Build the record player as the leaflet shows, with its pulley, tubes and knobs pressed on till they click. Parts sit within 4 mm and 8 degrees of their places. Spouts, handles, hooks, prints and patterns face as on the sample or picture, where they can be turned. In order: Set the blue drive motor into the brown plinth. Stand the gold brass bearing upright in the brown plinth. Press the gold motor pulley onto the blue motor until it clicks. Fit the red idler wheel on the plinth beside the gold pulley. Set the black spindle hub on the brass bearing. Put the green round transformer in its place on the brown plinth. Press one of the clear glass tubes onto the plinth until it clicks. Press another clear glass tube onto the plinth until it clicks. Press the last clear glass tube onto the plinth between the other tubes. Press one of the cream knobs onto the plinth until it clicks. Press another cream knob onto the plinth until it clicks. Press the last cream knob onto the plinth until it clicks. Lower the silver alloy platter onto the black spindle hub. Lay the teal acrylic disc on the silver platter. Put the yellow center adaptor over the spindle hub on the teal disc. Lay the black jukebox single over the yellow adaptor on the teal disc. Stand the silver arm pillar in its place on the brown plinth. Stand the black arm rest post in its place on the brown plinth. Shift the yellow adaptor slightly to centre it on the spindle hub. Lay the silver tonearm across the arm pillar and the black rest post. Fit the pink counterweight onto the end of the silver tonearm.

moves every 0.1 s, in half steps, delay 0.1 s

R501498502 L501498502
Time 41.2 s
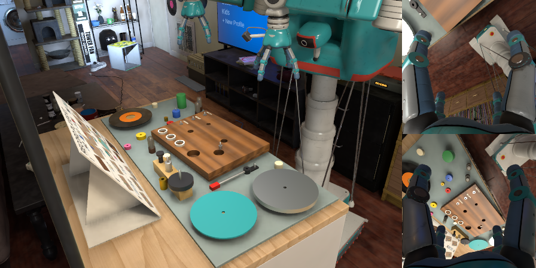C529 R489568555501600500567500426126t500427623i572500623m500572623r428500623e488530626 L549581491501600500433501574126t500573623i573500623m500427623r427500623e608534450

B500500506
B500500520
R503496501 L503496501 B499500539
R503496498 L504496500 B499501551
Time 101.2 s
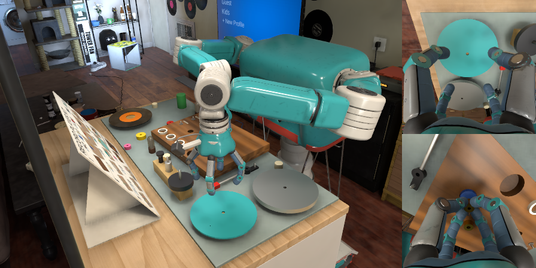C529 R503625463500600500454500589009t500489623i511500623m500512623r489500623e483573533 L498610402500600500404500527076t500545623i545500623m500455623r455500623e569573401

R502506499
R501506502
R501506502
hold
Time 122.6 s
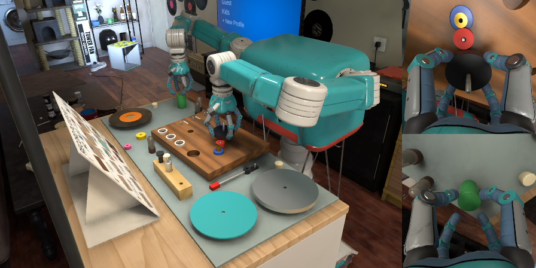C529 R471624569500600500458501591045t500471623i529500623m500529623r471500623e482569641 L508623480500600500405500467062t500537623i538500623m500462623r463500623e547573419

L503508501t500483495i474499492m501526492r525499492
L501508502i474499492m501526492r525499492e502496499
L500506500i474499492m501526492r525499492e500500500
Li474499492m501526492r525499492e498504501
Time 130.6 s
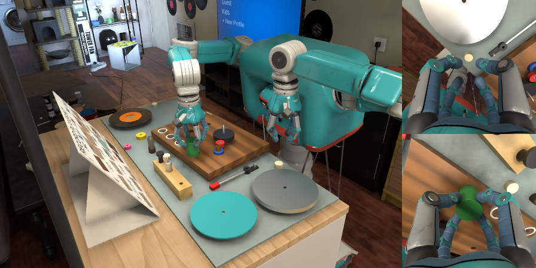C529 R484624464500600500458500591033t500477622i523500622m500523622r478500622e479575536 L545610444500600500418500443032t500523623i522500623m500478623r477500623e597566395

R501506502i474499486m501474486r526499486
R501504502i474499486m501474486r526499486
Ri474499486m501474486r526499486
Ri474499486m501474486r526499486
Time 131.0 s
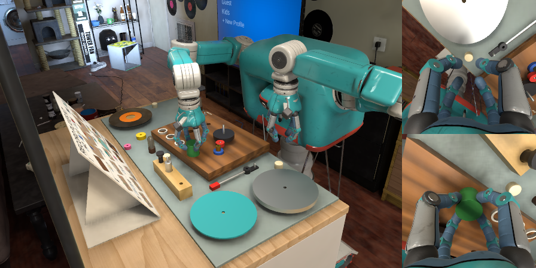C529 R484626464500600500458500591033t500477622i523500622m500523622r478500622e479576536 L545610444500600500418500443032t500523623i522500623m500478623r477500623e597566395

Ri474499486m501474486r526499486
Ri474499486m502474486r526499486
R500498500t500509496i486499494m501486494r514499494
Rt500501500i499500500m500499500r501500500
Rt500499500i501500500m500501500r499500500
Rt500498500i502500500m500502500r498500500
Rt500498500i502500500m500502500r498500500
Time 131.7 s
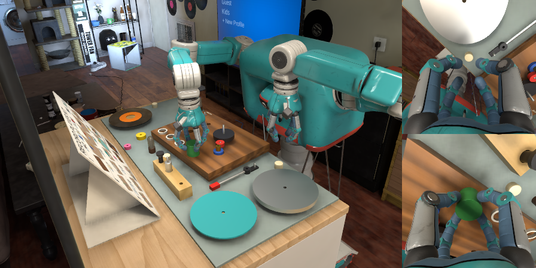C529 R484626464500600500458500591036t500475622i525500622m500525623r475500623e479576536 L545610444500600500418500443032t500523623i522500623m500478623r477500623e597566395

hold
R503498501
hold
R503490501i501500500m500502500r498500500
R501478502t500498500i502500500m500503500r497500500
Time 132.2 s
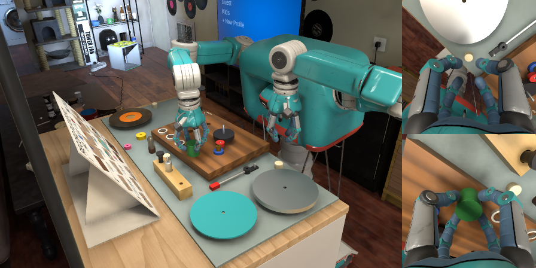C529 R484626464500600500458500591040t500473622i527500622m500526623r473500623e479576536 L545610444500600500418500443032t500523623i522500623m500478623r477500623e597566395

R496460505500502500500
R484440512500506500500t500498501i502500501
R464440522500514500500t500503501i497500501m500496501r505500500
R440460536500522500500r505500500
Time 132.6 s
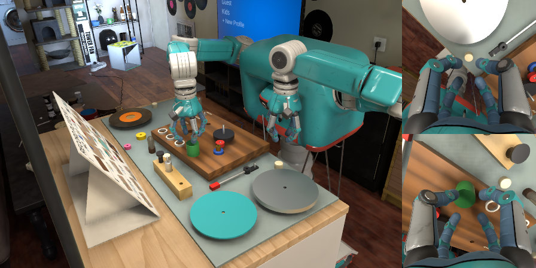C529 R479615466500600500463500593043t500472623i528500623m500528623r472500623e479570538 L545609444500600500418500443032t500523623i522500623m500478623r477500623e597566395

R423482546500526500500t500505500i495500500r505500500
R416498550500528500500t500506500i494500500m500494500r505500500
R416508547500528500500t500504499i495500499m500495499r504500499
R418512546500528500500t500510496i486500494m500485494r514500494
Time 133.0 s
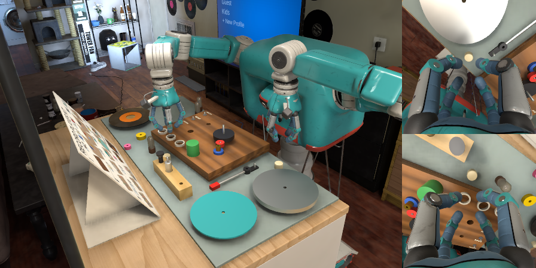C529 R461614476500600500483500599030t500478623i522500623m500522623r478500623e472570547 L545610444500600500418500443032t500523623i522500623m500478623r477500623e597566395

R430520542500524500500t500503499i495500498m500495498r504500498
R449528531500518500500t500506497i491500496m500491496r509500496
R469532518501510502500t500496502i506500503m500506503r494500503
R488524507i506500503
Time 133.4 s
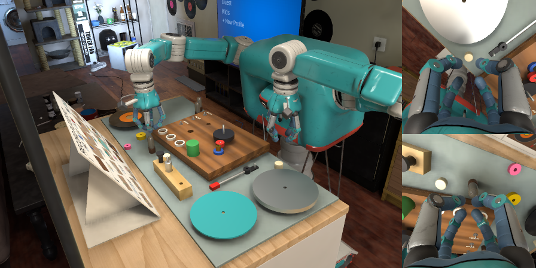C529 R450620483501600500496500600016t500484620i514500620m500513620r486500619e468573552 L545610444500600500418500443032t500523623i522500623m500478623r477500623e597566395

R499514503
hold
hold
hold
R502504499
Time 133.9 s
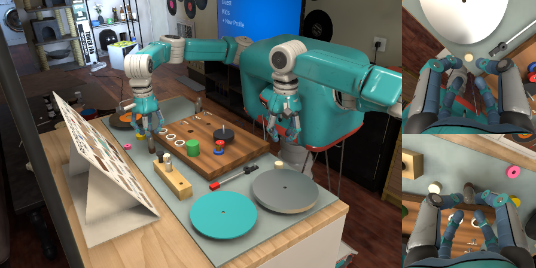C529 R449623483500600500497500600027t500480623i520500623m500520623r479500623e468575553 L545609444500600500418500443032t500523623i522500623m500478623r477500623e597566395

R502514499
R503528501
R503536501
R501538502
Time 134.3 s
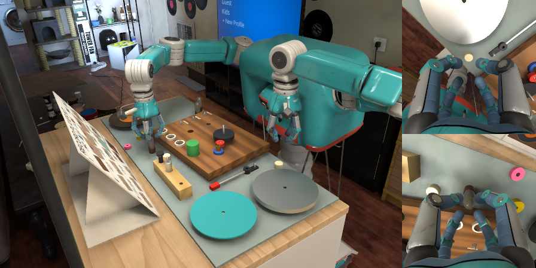C529 R449628483500600500497500600027t500480623i520500623m500520623r479500623e467577553 L545610444500600500418500443032t500523623i522500623m500478623r477500623e597566395

R502532499
R502522499
R501512502
R501504502
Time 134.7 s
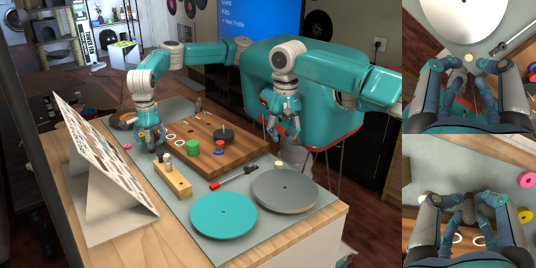C529 R449634483500600500496500600027t500480623i520500623m500520623r479500623e466581554 L545610444500600500418500443032t500523623i522500623m500478623r477500623e597566395

hold
Rt500504500i496500500m500496500r503500500
Rt500505500m500495500r504500500
Rt500505500i495500500m500495500r504500500
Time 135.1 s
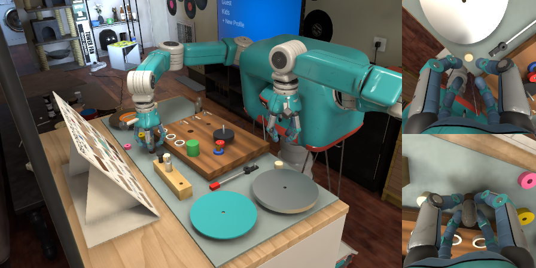C529 R449635483500600500496500600022t500483623i518500623m500518623r481500623e466581554 L545610444500600500418500443032t500523623i522500623m500478623r477500623e597566395

Rt500505500i495500500m500494500r504500500
Rt500501500i495500500m500499500r504500500
R501498502t500499500i500500499r505500500
Rt500505497i494500497m500492496r505500497
Rt500512494i485500492m500483491r513500492
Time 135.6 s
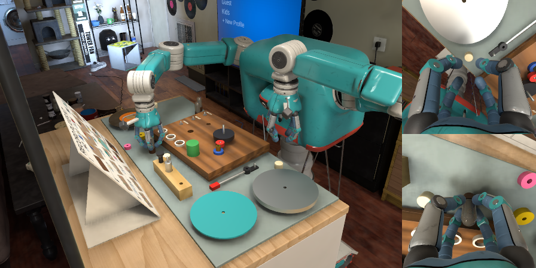C529 R449635483500600500496500600018t500484623i516500623m500516624r485500624e466581554 L545610444500600500418500443032t500523623i522500623m500478623r477500623e597566395

Rt500513494i483500491m500481490r515500491
hold
Rm500483491r514500493
hold
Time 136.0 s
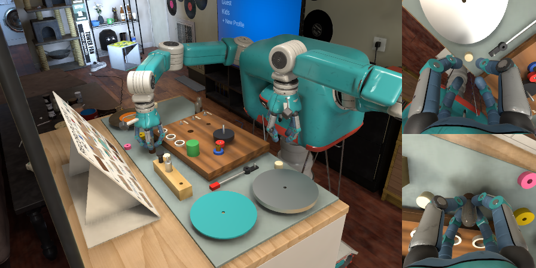C529 R449635483500600500496500600016t500486623i515500623m500515623r485500622e466581554 L545610444500600500418500443032t500523623i522500623m500478623r477500623e597566395

hold
R503486501
R504472500
R517452497
R532438496
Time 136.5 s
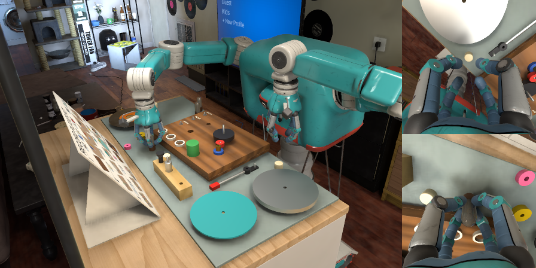C529 R450630483500600500497500600016t500486623i515500623m500515623r485500622e467579554 L545610444500600500418500443032t500523623i522500623m500478623r477500623e597566395

R554438490
R571446487
R577462486
R573476486
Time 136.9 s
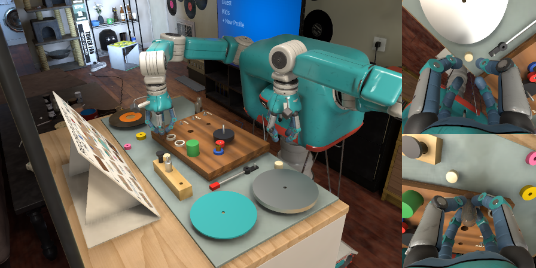C529 R464619480500600500497500600016t500486623i515500623m500515623r485500622e469572552 L545609444500600500418500443032t500523623i522500623m500478623r477500623e597566395

R557498491e507490489
R538516494
R519522496 L501498502
R506518499
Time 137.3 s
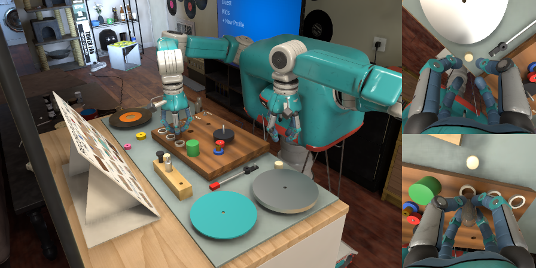C529 R473620478500600500497500600016t500486623i515500623m500515623r485500622e470571551 L545609444500600500418500443032t500523623i522500623m500478623r477500623e597566395

hold
R501500502
hold
hold
R500498500498500501500
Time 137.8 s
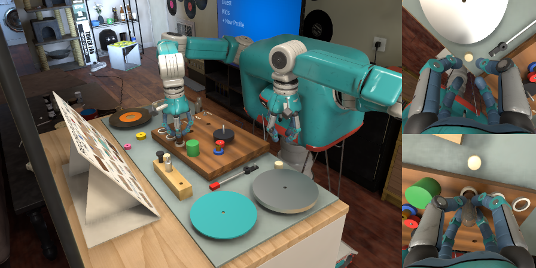C529 R473623478500600500497500600016t500486623i515500623m500515623r485500622e469573551 L545610444500600500418500443032t500523623i522500623m500478623r477500623e597566395

R503502501498500504500
R503504501498500504500
R501506502
R501506502
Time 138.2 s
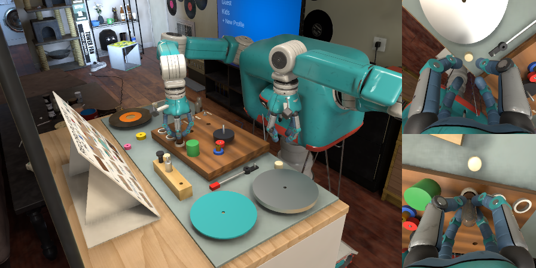C529 R473624478498600499497501600016t500486623i515500623m500515623r485500622e469573552 L545610444500600500418500443032t500523623i522500623m500478623r477500623e597566395

R500506500
R500504500
R501506502
hold
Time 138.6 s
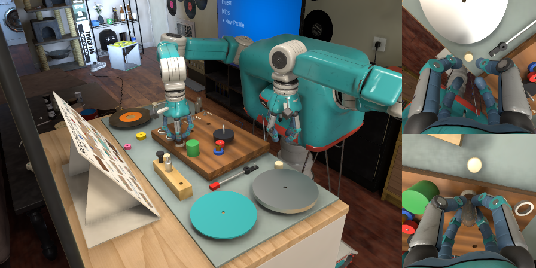C529 R473626478498600499496501600016t500486623i515500623m500515623r485500622e469574552 L545610444500600500418500443032t500523623i522500623m500478623r477500623e597566395

hold
R502500499t500515492i479500488m501478488r519500489
R502504499t500523485i469500477m501468477r529500479
R501510502t500527480i464500469m501462469r535500471
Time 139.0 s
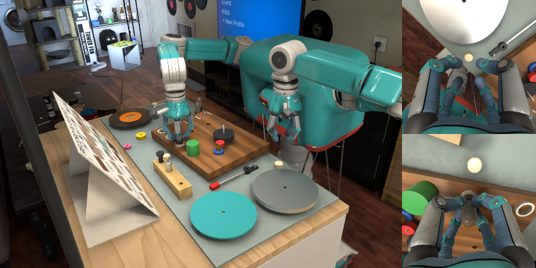C529 R473626478498600499497501600015t500486623i514500622m500515623r486500622e469574552 L545610444500600500418500443032t500523623i522500623m500478623r477500623e597566395

R501514502i464500469m501462468
R501518502t500527480m501463469
R501522502m501463469
R500524500
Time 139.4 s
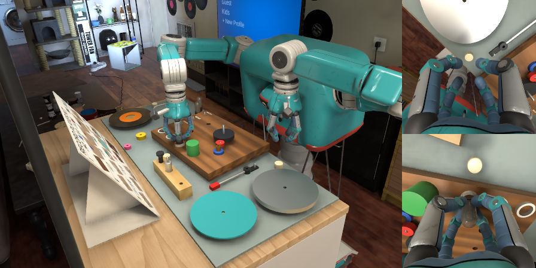C529 R473627478498600498497502600014t500487622i514500622m500514622r486500621e468574552 L545609444500600500418500443032t500523623i522500623m500478623r477500623e597566395

R500528500
R500532500
R500538500
R499500498500500500500
R500500500502500499500
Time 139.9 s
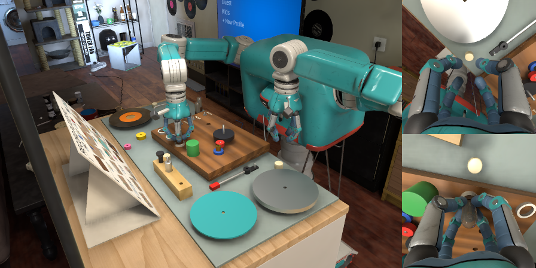C529 R473627478498600498497502600013t500487622i514500622m500514622r486500621e468575552 L546609445500600500418500443032t500523623i522500623m500478623r477500623e597566395

Rm500462468
hold
hold
hold
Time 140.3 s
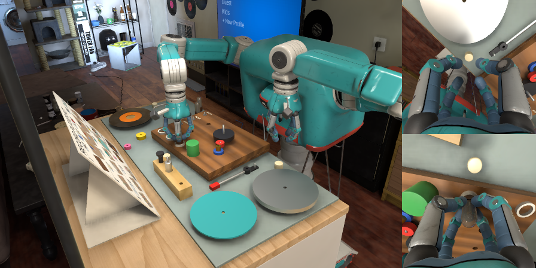C529 R473626478498600499497501600014t500487622i514500622m500514623r486500621e468574552 L545609444500600500418500443032t500523623i522500623m500478623r477500623e597566395

R500498500
R500494500
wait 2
Rt500515492i479500488m500478487r520500488
Rt500499500i499500500m500499500r501500500
R500494500t500499500i501500500m500501500r499500500
Rt500498499i502500499m500502499r498500499
Rt500497499i503500499m500503499r498500499
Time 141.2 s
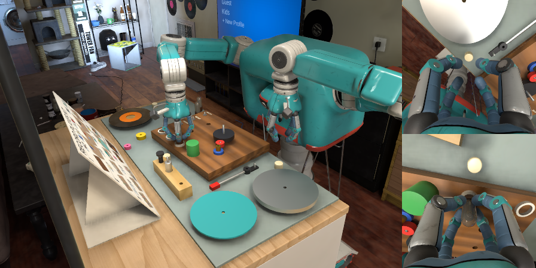C529 R473626478498600499497501600018t500485623i515500623m500516624r484500622e469574552 L545609444500600500418500443032t500523623i522500623m500478623r477500623e597566395

R503496501
Rr499500500
Rm500502500
R501494502t500499501i502500501r499500501
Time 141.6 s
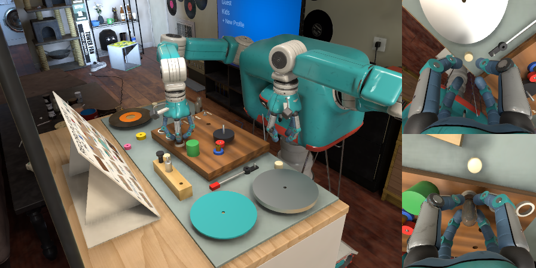C529 R473626478498600498497501600024t500482622i518500622m500519623r482500622e469574552 L545610444500600500418500443032t500523623i522500623m500478623r477500623e597566395

R501484502t500498501r498500501
R501468502i502500501r498500501
R503452501
R503444501
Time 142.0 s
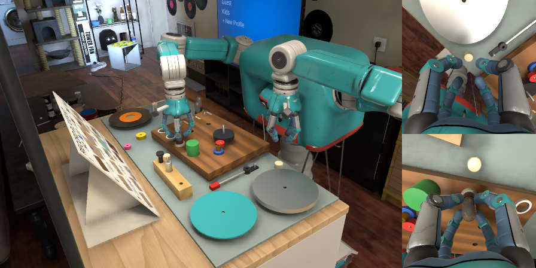C529 R473621478498600498497501600027t500480623i520500623m500520623r480500623e469571552 L545610444500600500418500443032t500523623i522500623m500478623r477500623e597566395

R503446501502500499500t500499500
R501456502502500496500
R503472501
R502484499
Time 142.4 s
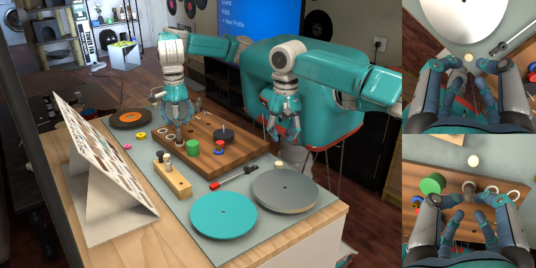C529 R473611478500600500497500600028t500479623i520500623m500520623r480500623e471567551 L545610444500600500418500443032t500523623i522500623m500478623r477500623e597566395

hold
R501496502
hold
hold
B497500495
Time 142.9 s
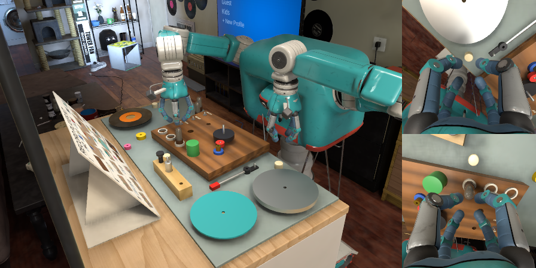C529 R473610478500600500497500600028t500479623i520500623m500520623r480500623e471567551 L545610444500600500418500443032t500523623i522500623m500478623r477500623e597566395

B489500482
B481501464
R506494506500500500500 L505496504 B477500453
B479499457
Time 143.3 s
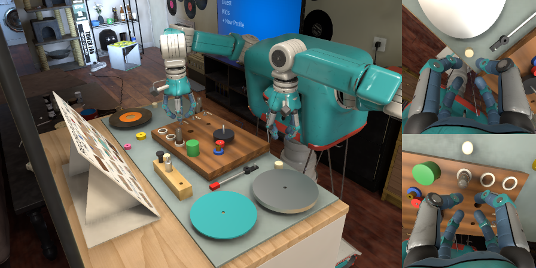C529 R475610486500600500502500600028t500479623i520500623m500520623r480500623e476567557 L546609449500600500415500447032t500523623i522500623m500478623r477500623e596566396

B487497467
hold
R496500498
hold
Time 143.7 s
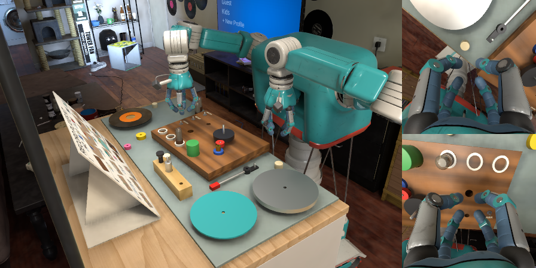C529 R476611495500600500509500600028t500479623i520500623m500520623r480500623e483567567 L544610453500600500412500453032t500523623i522500623m500478623r477500623e590566398

hold
hold
L500498500
hold
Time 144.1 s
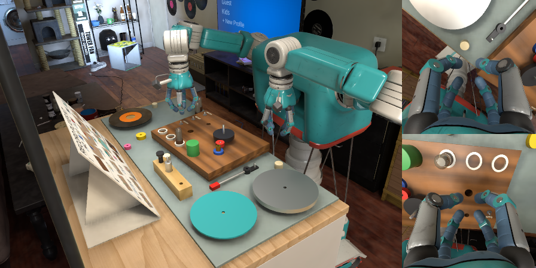C529 R476610496500600500509500600028t500479623i520500623m500520623r480500623e484567568 L544610453500600500412500453032t500523623i522500623m500478623r477500623e590566398

hold
R503488510500502500500 B500500500
R506482522500506500500
R512486550500516500500
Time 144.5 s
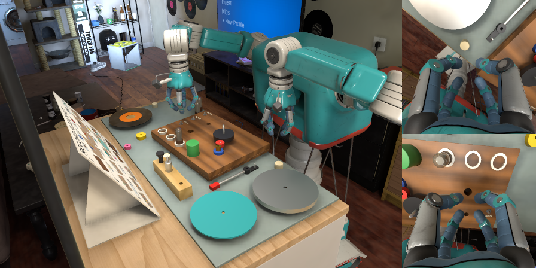C529 R477609498500600500511500599028t500479623i520500623m500520623r480500623e483566570 L544610453500600500412500453032t500523623i522500623m500478623r477500623e590566398

R517498575500524500500
R520508592500528500500
R522512600500530500500
R523514602500532500500
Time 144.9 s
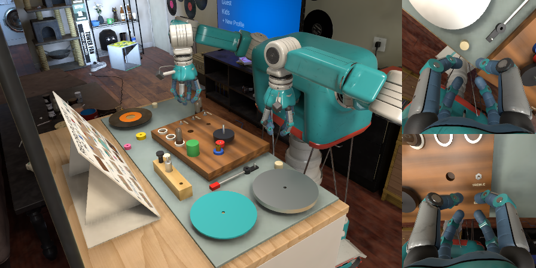C529 R481610517500600500531500595028t500479623i520500623m500520623r480500623e479565589 L544610453500600500412500453032t500523623i522500623m500478623r477500623e590566398

R523514602500532500500
R525516601502532499500
R524514599502532499500
R522516600500532500500
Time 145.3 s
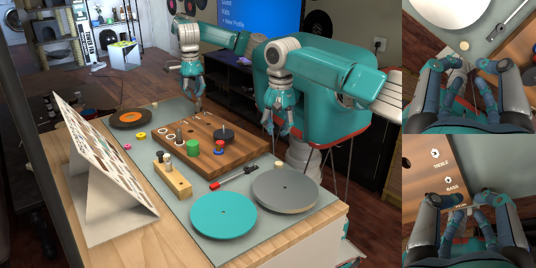C529 R485614536500600500551500586028t500479623i520500623m500520623r480500623e479565606 L544610453500600500412500453032t500523623i522500623m500478623r477500623e590566398

R522518596500530500500e529496596
R518524580502524499500
R515526558502518499500
R508526535500510500500
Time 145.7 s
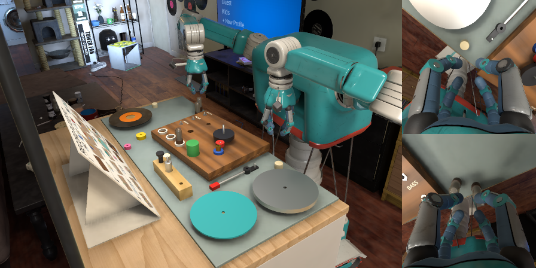C529 R489619556500600500568500573028t500479623i520500623m500520623r480500623e485566629 L544610453500600500412500453032t500523623i522500623m500478623r477500623e590566398

R502520512500504500500
R501510502
hold
hold
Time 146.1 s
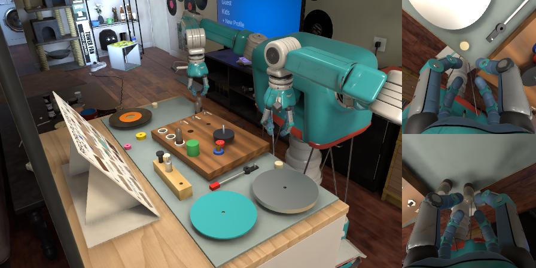C529 R489623558500600500570500572028t500479623i520500623m500520623r480500623e486567631 L544610453500600500412500453032t500523623i522500623m500478623r477500623e590566398

hold
R502504499
R502514499
R502528499
R502536499
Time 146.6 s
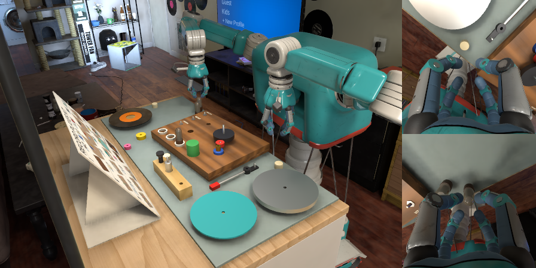C529 R489624558500600500569500572028t500479623i520500623m500520623r480500623e485568630 L544610453500600500412500453032t500523623i522500623m500478623r477500623e590566398

R500538500
R501532502
R501522502
R501512502
